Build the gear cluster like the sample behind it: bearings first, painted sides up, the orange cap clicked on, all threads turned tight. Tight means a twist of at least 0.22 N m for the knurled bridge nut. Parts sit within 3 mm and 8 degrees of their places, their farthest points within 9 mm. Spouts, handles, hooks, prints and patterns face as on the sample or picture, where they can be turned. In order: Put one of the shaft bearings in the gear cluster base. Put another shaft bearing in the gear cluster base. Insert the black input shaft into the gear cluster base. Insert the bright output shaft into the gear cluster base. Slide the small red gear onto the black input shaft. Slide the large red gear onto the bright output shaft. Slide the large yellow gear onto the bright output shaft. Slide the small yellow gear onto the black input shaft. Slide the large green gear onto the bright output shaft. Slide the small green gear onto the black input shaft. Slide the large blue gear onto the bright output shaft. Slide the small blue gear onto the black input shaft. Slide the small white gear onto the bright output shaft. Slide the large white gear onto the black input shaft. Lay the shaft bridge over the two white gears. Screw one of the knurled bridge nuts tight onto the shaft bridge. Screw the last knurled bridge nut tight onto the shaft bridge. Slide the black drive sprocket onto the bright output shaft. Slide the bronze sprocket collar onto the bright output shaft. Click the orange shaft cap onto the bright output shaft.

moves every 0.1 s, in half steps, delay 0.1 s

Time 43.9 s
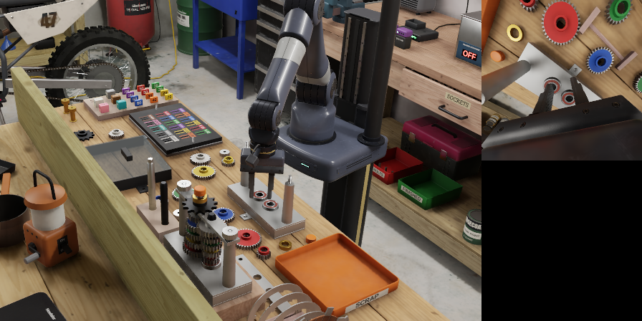C529 R514724597500600495401501512036e542617663

R407454463488532503500
R407454463488530503500
R409456464488530503500
R410456462487530505500
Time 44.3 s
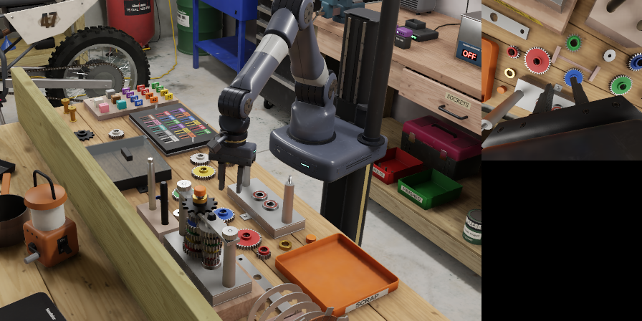C529 R494714589496599486406501534036e535620662

R407454463488530508500
R409454464488530508500
R411456463489530506500
R409456464490530507500
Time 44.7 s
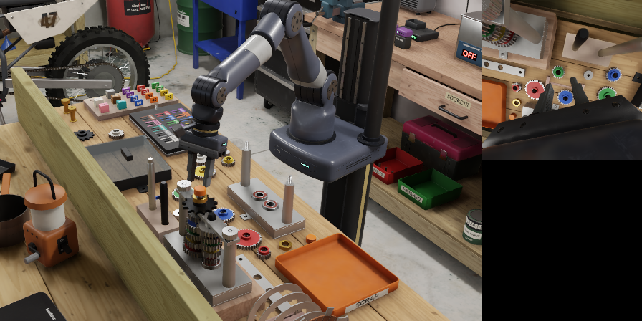C529 R474705580488597480416501555036e527626659

R416458467491528509500
R433466474492524508500
R454474482493516506500
R477486492497508503500
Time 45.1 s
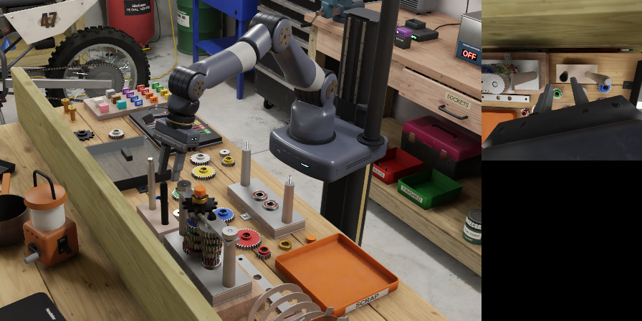C529 R459698574480595477427501568036e521634654

R492494499
R497498501
hold
hold
hold
